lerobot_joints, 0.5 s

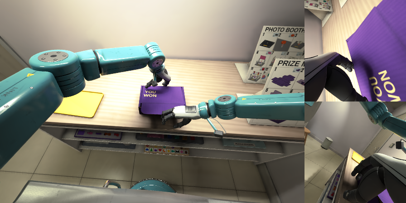R joints 89 43 -121 103 -3 19 71, 397 -52 65, -7 43 -90, 13 90 42, 40, tips 15 19 125, 22 74 125, 4 74 125. L joints 87 7 -95 62 68 -59 -7, 598 20 82, 12 41 -90, -45 83 32, 92, tips 15 7 124, 20 -99 126, 4 -100 125. Torso joints 279. Base. Head 5 54. Camera 152 6 563, 58 5 -81, 8 -100 0
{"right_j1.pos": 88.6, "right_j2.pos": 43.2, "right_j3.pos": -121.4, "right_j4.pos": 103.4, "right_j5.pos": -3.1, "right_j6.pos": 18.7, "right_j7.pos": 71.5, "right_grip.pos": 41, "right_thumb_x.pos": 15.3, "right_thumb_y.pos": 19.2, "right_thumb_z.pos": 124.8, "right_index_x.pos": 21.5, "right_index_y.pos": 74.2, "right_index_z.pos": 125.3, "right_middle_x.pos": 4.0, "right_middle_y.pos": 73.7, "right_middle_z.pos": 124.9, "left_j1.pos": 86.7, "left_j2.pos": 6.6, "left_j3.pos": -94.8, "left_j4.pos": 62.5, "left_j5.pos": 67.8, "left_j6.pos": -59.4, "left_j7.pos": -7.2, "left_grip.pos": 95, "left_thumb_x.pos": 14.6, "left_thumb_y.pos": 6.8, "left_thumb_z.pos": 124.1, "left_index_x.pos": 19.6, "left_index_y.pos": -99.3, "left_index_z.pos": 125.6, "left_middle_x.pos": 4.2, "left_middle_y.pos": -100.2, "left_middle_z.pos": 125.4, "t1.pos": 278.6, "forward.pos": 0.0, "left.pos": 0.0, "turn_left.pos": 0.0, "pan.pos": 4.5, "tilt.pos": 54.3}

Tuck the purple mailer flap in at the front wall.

{"right_j1.pos": 95.5, "right_j2.pos": 37.8, "right_j3.pos": -130.5, "right_j4.pos": 106.2, "right_j5.pos": -4.8, "right_j6.pos": 6.8, "right_j7.pos": 74.7, "right_grip.pos": 41, "right_thumb_x.pos": 15.2, "right_thumb_y.pos": 19.3, "right_thumb_z.pos": 124.8, "right_index_x.pos": 21.5, "right_index_y.pos": 74.4, "right_index_z.pos": 125.4, "right_middle_x.pos": -0.1, "right_middle_y.pos": 72.7, "right_middle_z.pos": 124.6, "left_j1.pos": 86.5, "left_j2.pos": 7.0, "left_j3.pos": -94.7, "left_j4.pos": 63.6, "left_j5.pos": 69.0, "left_j6.pos": -59.6, "left_j7.pos": -9.0, "left_grip.pos": 78, "left_thumb_x.pos": 15.3, "left_thumb_y.pos": 7.5, "left_thumb_z.pos": 124.8, "left_index_x.pos": 28.6, "left_index_y.pos": -86.7, "left_index_z.pos": 128.0, "left_middle_x.pos": 3.9, "left_middle_y.pos": -100.0, "left_middle_z.pos": 125.4, "t1.pos": 278.6, "forward.pos": 0.0, "left.pos": -0.1, "turn_left.pos": 0.0, "pan.pos": 4.5, "tilt.pos": 54.4}
